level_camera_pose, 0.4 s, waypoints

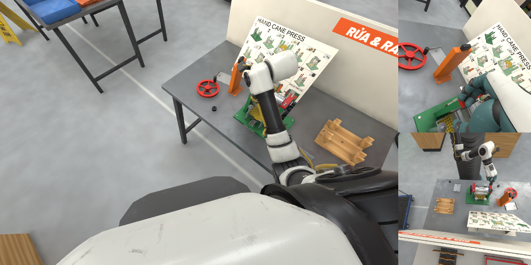R 223 512 493, 0 100 1, 13 -1 99, 30, tips 15 23 124, 24 70 125, 6 66 124, -10 40 66, -21 39 60. Base. Camera 733, 0 87 49, 100 0 0
R556628373500600501513499599030t500500500i500500500m500500500r500500500l500500500 B500500500

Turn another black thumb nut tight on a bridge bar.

R555629379500600500512500599034i500501500m501509503
